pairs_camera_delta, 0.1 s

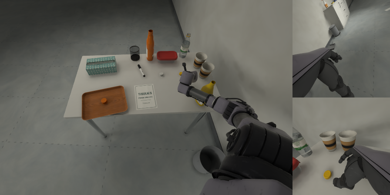R 302 -171 968, -21 -13 97, 97 -13 19, 30, tips 15 15 124, 23 77 126, 5 43 74, -11 40 66, -27 37 59. L -383 742 523, -9 52 85, -67 -66 33, 96, tips 15 12 123, 26 -105 124, 5 -106 125, -16 -106 122, -40 -102 103. Base. Head -53 58. Camera 1524, 0 -53 -85

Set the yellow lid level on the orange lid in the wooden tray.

R: position x=-3 y=-4 z=+9 grip=+1 thumb thumb_x=+0 thumb_y=+0 thumb_z=+0 index index_x=+0 index_y=+0 index_z=+0 middle middle_x=+0 middle_y=+0 middle_z=-1 little little_x=-1 little_y=+0 little_z=-1 | L: position x=+0 y=+0 z=+0 | base forward=+0 left=+0 turn_left=+0.0
